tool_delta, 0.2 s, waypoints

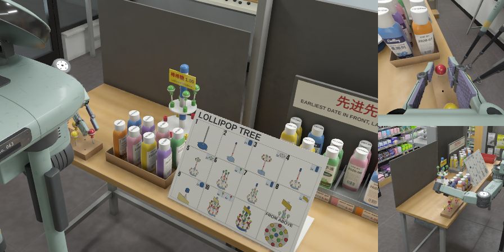R -317 851 1253, 52 58 -63, -75 -5 -66, 31. Base. Camera 946, 2 55 83, 100 -4 0

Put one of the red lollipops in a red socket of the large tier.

R490500506501500501500 B500500500
